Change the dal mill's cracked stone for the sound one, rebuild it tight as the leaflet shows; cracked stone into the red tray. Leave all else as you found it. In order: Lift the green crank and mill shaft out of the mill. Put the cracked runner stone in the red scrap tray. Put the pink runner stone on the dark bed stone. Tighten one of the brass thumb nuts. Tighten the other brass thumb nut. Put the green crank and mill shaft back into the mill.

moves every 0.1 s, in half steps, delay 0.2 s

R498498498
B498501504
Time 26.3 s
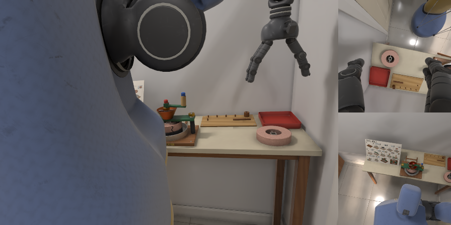C518 R592535418501600500401501512152t500408677i515590678m485590678e587386325

B491505513
B482510525
B473515538
R492492495 B466519549
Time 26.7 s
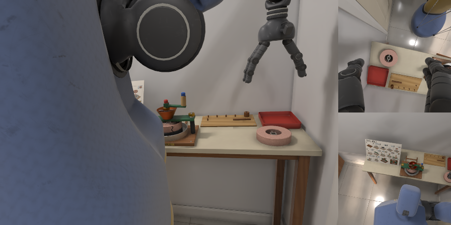C518 R589536420500600500400500509152t500408677i515590678m485590678e586386326

B459523558
B453525566
B449526573
B446527576
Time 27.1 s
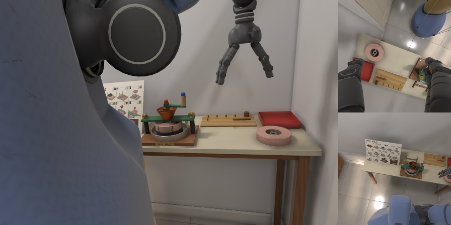C518 R563535427501600500400501494152t500408677i515590678m485590678e576386333

B446528576
B447528575
B450527572
B454524565
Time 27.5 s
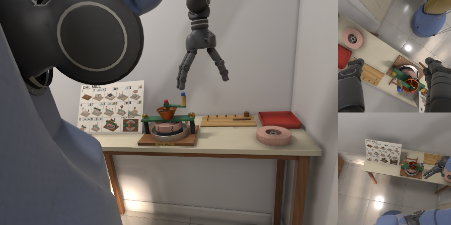C518 R525535430501600500404501471152t500408677i515590678m485590678e560386342

B459522557
B466518548
B475514536
B483510524
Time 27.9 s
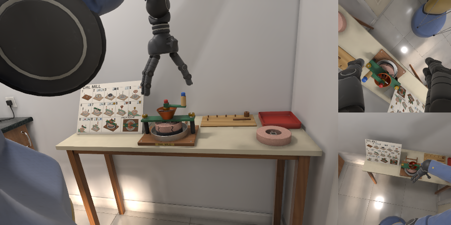C518 R494535426501600500411501454152t500408677i515590678m485590678e544386347

B492505511
hold
hold
hold
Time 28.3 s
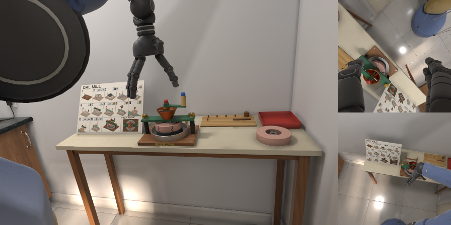C518 R484535423501600501414501448152t500408677i515590678m485590678e537386348

hold
hold
hold
hold
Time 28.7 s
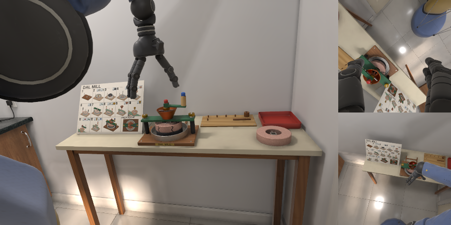C518 R484535424501600501414501448152t500408677i515590678m485590678e537386347

hold
R503496510500520500500t500506500i500494500m500494500e539536515
R506496522500540500500t500512500i500488500m500488500e575572528
R509498533500554502500t500511500i500489500m500489500e569574535
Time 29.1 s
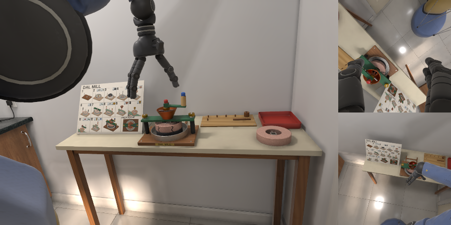C518 R484535424501600501413501450152t500409677i515590678m485590678e537386347

R509496539500562502500t500509499i500490499m500490499e537548531
R507494540500568500500t500507499i500489499m500489499e514526529
R505494542500574500500t500506500i500489500m500489500e508522529
R508494546500578502500t500506500i500489500m500489500e510524529
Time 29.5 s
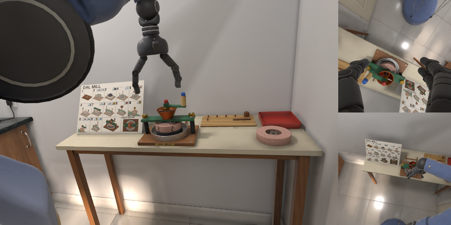C518 R487535432499600501400499491129t500423677i515574678m485574678e549398353

R512496547498578502500t500507500i500495500m500495500e512528529
R514496547498578502500t500508500i500496500m500496500e510528529
R512496547498578502500t500501500i500499500m500499500e510528529
R510494547500578502500t500505501i500491500m500491500e510530529
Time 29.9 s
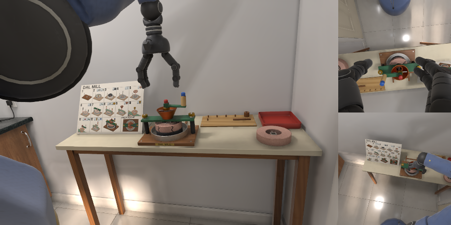C518 R489534443497600500412498547110t500431677i515564678m485564678e551403359

R510494547500578502500t500502500i500499500m500499500e510532529
R512494547498578502500t500505500i500497500m500497500e511532531
R512496547498578502500t500502499i500503500m500503500e509534535
R510510551496578502500e509540541
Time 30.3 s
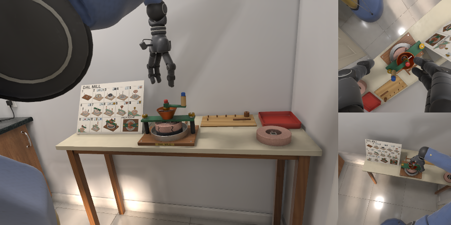C518 R491534454496600501454497589101t500435677i515559678m485559678e553409364

R510528555496576502500e508550550
R510540549498562502500e508552548
R507544538500544500500
R502530522500526500500
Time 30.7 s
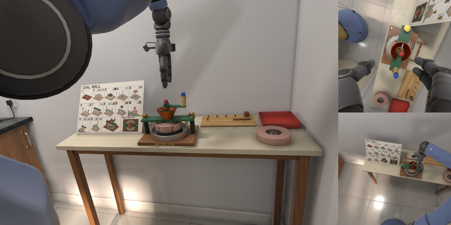C518 R494538466494600501510500600101t500437676i515561678m485561678e554416373

hold
R500498496502502500500
hold
hold
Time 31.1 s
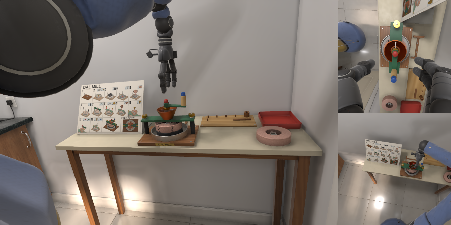C518 R495544470494600501526501596102t500437676i515561678m485561678e555422379

R498498498
hold
hold
hold
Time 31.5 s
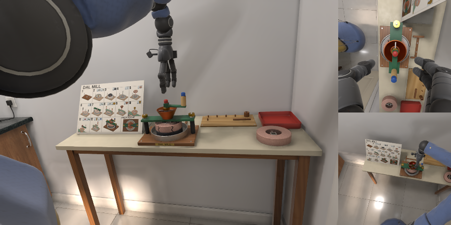C518 R495544470494600502526500596102t500437676i515561678m485561678e555423379

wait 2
R500494496
R498494494
R498494494
hold
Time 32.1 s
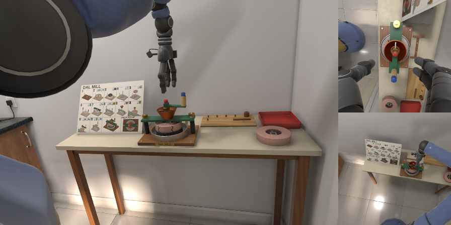C518 R495544470494600502526500596102t500437676i515561678m485561678e555422379

hold
R498524498t500502500i500498500m500498500
R498554498t500511500i500490500m500490500
R498572498500498498500t500512500i500488500m500488500
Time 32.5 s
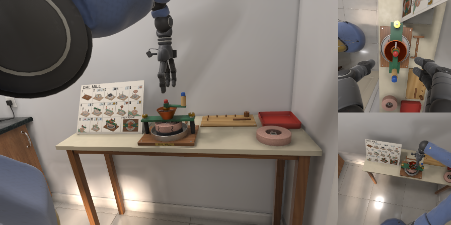C518 R495544470494600502526500596101t500437676i515561678m485561678e555422378

R496572498i500488500m500488500e503540532
R496562498t500505500i500488500m500488500e502536528
R496546496t500507500i500488500m500488500e506532520
R498526496t500511500i500488500m500488500e505524514
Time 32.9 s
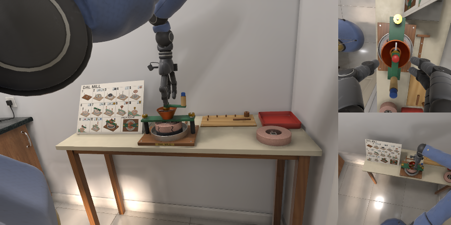C518 R494560470495600501525500597077t500449676i515548678m485548678e556430384

R498512496t500512500i500488500m500488500e503516510
R498504498t500512500i500488500m500488500e500510506
Rt500511500i500488500m500488500
Rt500511500i500488500m500488500
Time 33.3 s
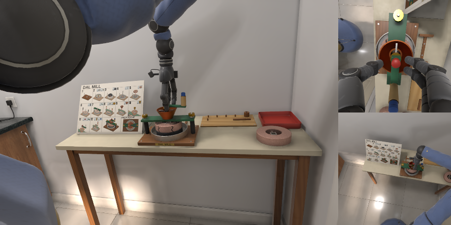C518 R494566470495600501525500597050t500461676i515534678m485534678e556434387

Rt500511500i500488500m500488500
R500496496t500511500i500494500m500494500
Rt500511501i500502500m500494500
Rt500503498i500495498m500496498
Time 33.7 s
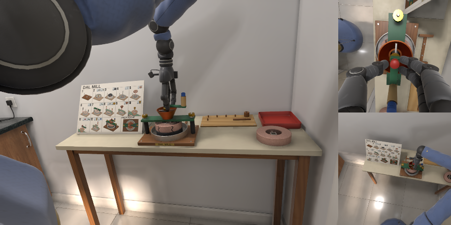C518 R494566470495600502525500597023t500475676i515521679m485520678e556434387

R500496496t500501498i500492498m500494498
R498490498500500496500t500505497i500488497m500490497
R498482498497500492500t500508498i500490498
R498470496
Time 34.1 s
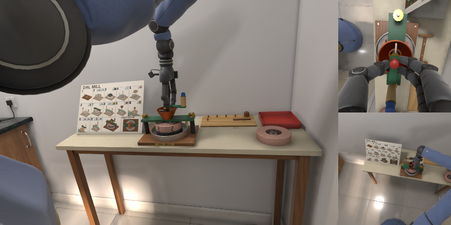C518 R494566470495600502526500597019t500477676i515519678m485518678e556434387

R498456496t500510497m500492498
R500442496t500511496i500492497m500491497
R500434496t500512496i500491497
R500428498i500490497m500490497
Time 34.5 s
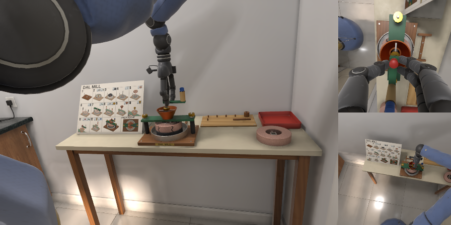C518 R494559470498600500526500597018t500477677i515517679m485517679e553429387

R498428498t500513495m500490496e485464485
R498426498
R500426498t500515495i500488496m500488496
R500432498
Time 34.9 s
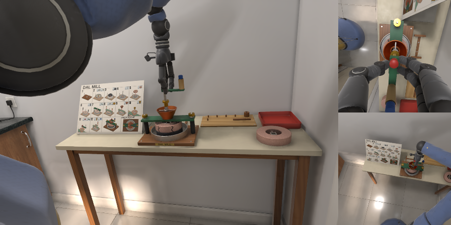C518 R494545470498600501526500597017t500477677i515517679m485517679e552422382

R502438498500496498500t500516494i500487495m500487495
R520448502502472496500
R541452509504444494500t500517493i500486494m500486494e478458480
R555468512505424492500t500518493m500485494e476458480
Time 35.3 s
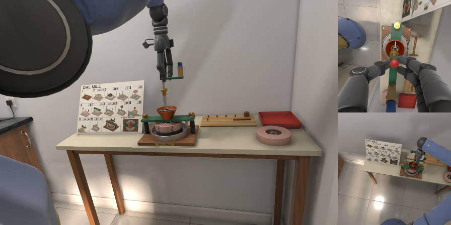C518 R495531470499600501522500598017t500478677i515517679m485517679e549415378

R563486511505414490500t500519492i500485494e477464486
R565496513503412488500e477470492
R565498513501412486500t500520491i500484493m500484493e475472494
R563502513501412486500e474476496
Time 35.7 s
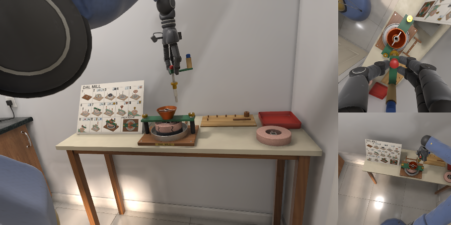C518 R507527474504600504464497593016t500478677i515517679m485517679e545405372

R563506513499412486500t500521491i500483493m500482493e476478500
R565512513499410484500e474482506
R567520513499408482500t500522490i500482493m500481492e475486510
R567526513496408480500e473490518
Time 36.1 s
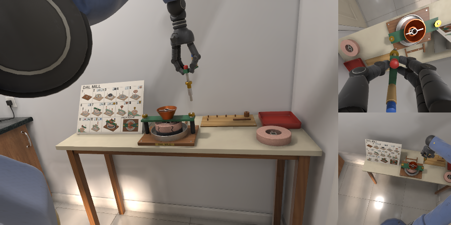C518 R522529477510599508414505551016t500478676i515517679m485517679e540399370

R567528513494408478500t500524489i500481492m500480491e472492524
R567532513492408479500e472496528
R567534513490408479500t500525489i500479492m500479491e473500532
R569530512488408477500e471502534
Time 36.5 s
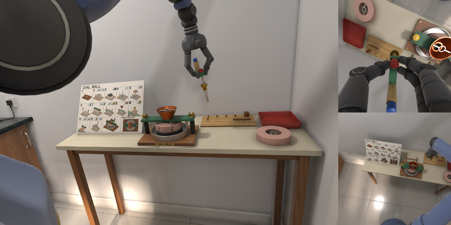C518 R537536481517598513403519484016t500479676i515517679m485517679e533395372

R569530512488410475500t500526488i500478491m500478490e469506539
R567532513486410475500e467510543
R565530513486412473500e468514547
R567530513484412473500e468518551
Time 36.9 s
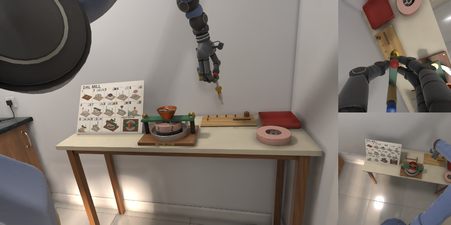C518 R552544485524596516440528425016t500479676i515517679m485516678e526394378

R569532512482412471500e468522555
R569532510482412471500e469528559
R567532513479414470500e471534561
R559526511482424473500e503540542
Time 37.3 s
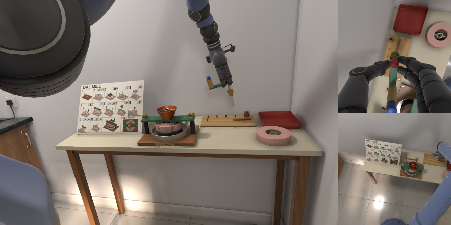C518 R567552489531593521505520402016t500479676i515517679m485516678e518396388

R547522508484438477500e545542514
R530512502491462485500e550536502
R510502497e526522504
R498494496500498498500e511516509
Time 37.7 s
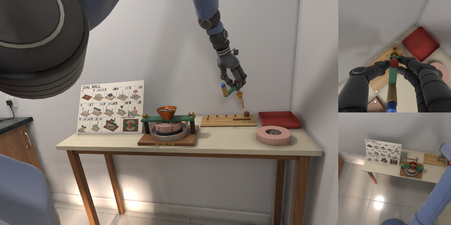C518 R580558492535590525555501417016t500479676i515517679m485516678e518401394

Re505514512
hold
hold
hold
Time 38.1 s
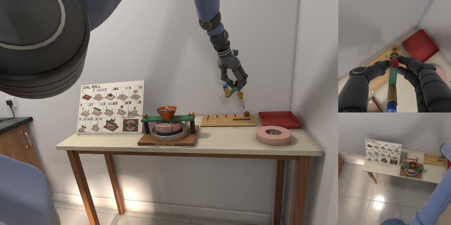C518 R580558492536590525558500418016t500479676i515517679m485516678e521402394

hold
hold
hold
hold
hold
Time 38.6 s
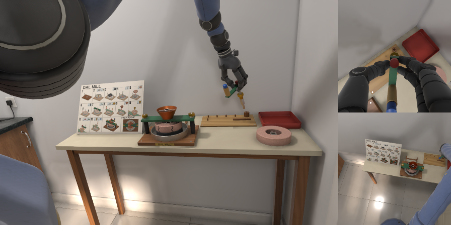C518 R580558491536590525557500418016t500479676i515517679m485516678e521403394

R512502505502500500500
R525510514
R528514518504500498500
R523516516
R513516509
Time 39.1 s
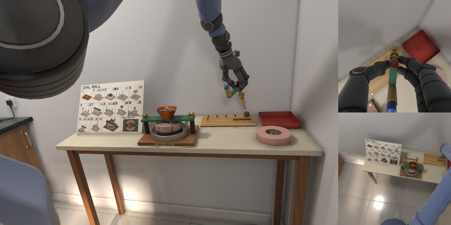C518 R583560493536590525557500418016t500479676i515517679m485516678e522405395

R504514500
R500510496
R498506496
R491500493
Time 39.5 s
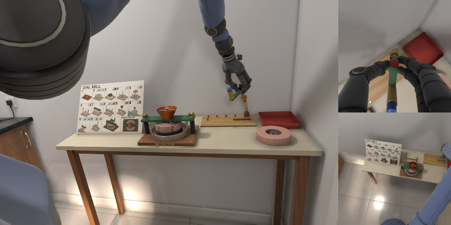C518 R587565496536589526557501418016t500479676i515517679m485516678e525409398

R487500487
R483498485
R485496487
R498494498496498504500
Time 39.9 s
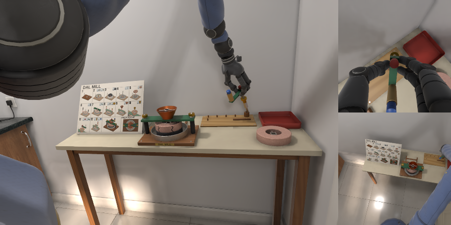C518 R585566495537589527557501418016t500479676i515517679m485516678e525410398

R513494509493498511500
R532492520487500519500
R542488525486500523500
R530488518489500515500
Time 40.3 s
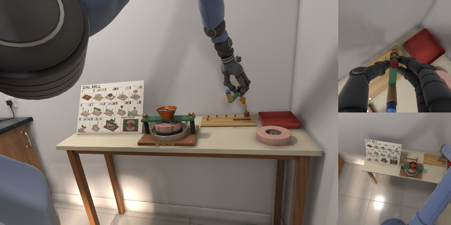C518 R585566495533591524558501419016t500479676i515517679m485516678e526410397

hold
hold
hold
hold
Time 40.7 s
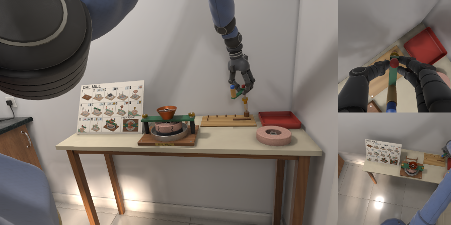C518 R590566499523596517558501418016t500479676i515517679m485516678e530416399

hold
hold
hold
hold
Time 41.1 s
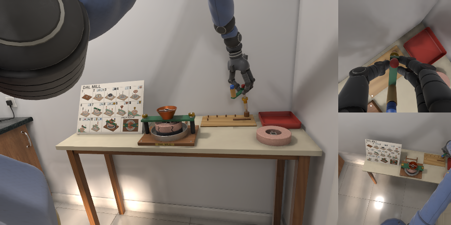C518 R590566499523596517558501418016t500479676i515517679m485516678e530416399

R510500505495500508500
R521506512489500517500
R523512514487500517500
R517510509491500513500
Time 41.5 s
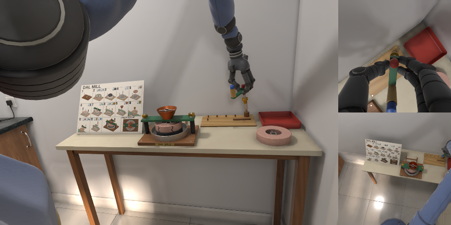C518 R591566499521597516558501418016t500479676i515517679m485516678e531418400

R506500504497500508500
R500494496
hold
hold
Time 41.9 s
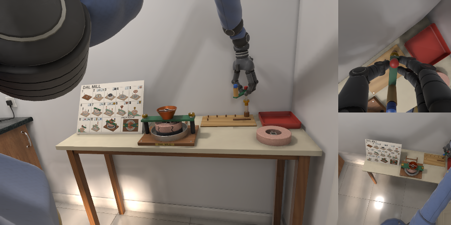C518 R595569502510599508557501418016t500479676i515517679m485516678e535426403

R498496498
hold
hold
hold
R500498496t500513495i500489496m500489496
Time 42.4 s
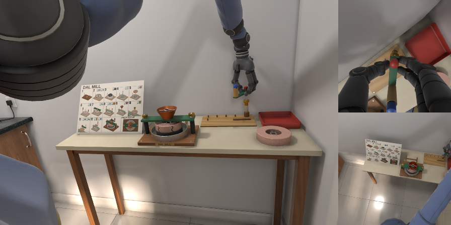C518 R594569502510599509558501418016t500479676i515517679m485516678e536426403

Rt500499500i500499500m500499500
Rt500499500i500501500m500501500
Rt500498500i500503500m500503500
Rt500498500i500504500m500504500
Rt500493500i500511500m500510500
Rt500484500i500517499m500517499
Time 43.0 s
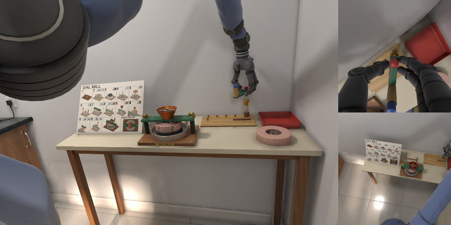C518 R594569501510599509558501418021t500475677i515519679m485519679e536426403

Rt500478500i500522499m500523499
Rt500484500i500517499m500518500
Rt500493500m500511500
hold
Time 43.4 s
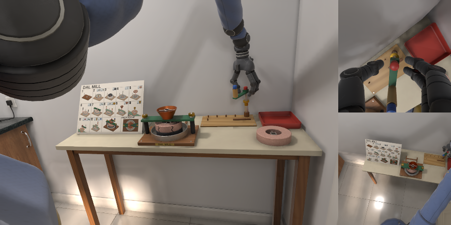C518 R595569502510599509558501418060t500457677i515539678m485539678e536426403

hold
R498482496
R494458495
R489428491
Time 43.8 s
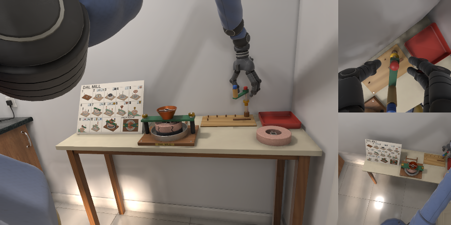C518 R595569501510599509557501418070t500453677i515545678m485545678e536426403

R487406487
R474412472502512502500e478452478
R450442448504532504500
R434468427508546505500
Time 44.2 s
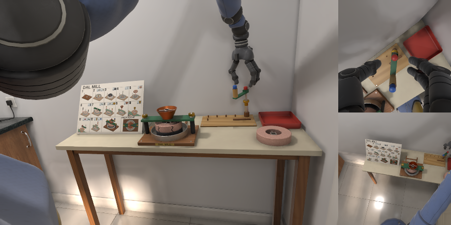C518 R592553500510599510557502418070t500453677i515545678m485546678e533417398

R427488418511554507500
R425502414511556507500
R419510410511558509500
R414508409511562511500e542482422
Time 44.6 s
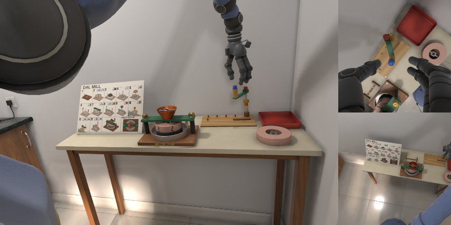C518 R578548484510599514525511404070t500453677i515545678m485546678e534403382

R408508403513566513500e540486423
R401512398513570513500
R395518398513574515500
R394528408513574517500e544516448
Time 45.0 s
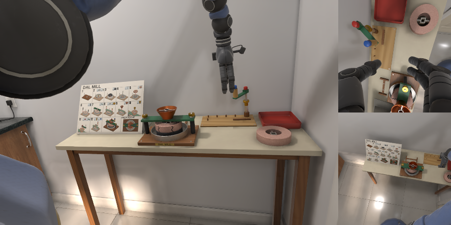C518 R559551465510598519477521405070t500453677i515545678m485546678e542396363

R391538421514572519500e540524473
R391550437514572521500e536536501
R392560451514572521500e534548527
R393570463514568521500e532562552
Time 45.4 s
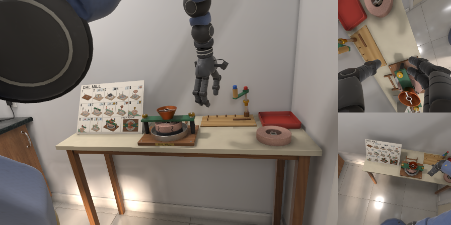C518 R536558447511596526428525435070t500453677i515545678m485546678e550397349

R393572471514566521500e528570572
R394574474514564523500e525580584
R400572476512562523500e519588591
R411568487512558521500e515596591
